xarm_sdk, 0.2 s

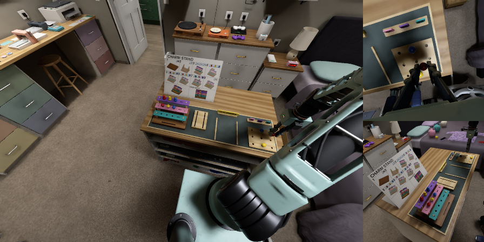R 443 -298 106, 1 -1 -100, 0 -100 1, 24. Base. Camera -11 151 731, 55 13 -83, 23 -97 0
arm.set_servo_cartesian([443.4, -298.5, 106.0, 179.7, -0.4, -0.3])
arm.set_gripper_position(145)
base.move(0.0, 0.0, 0.0)

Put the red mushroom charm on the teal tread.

arm.set_servo_cartesian([443.4, -251.2, 131.0, 179.8, 0.0, -0.3])
arm.set_gripper_position(3)
base.move(0.1, 0.0, 0.0)
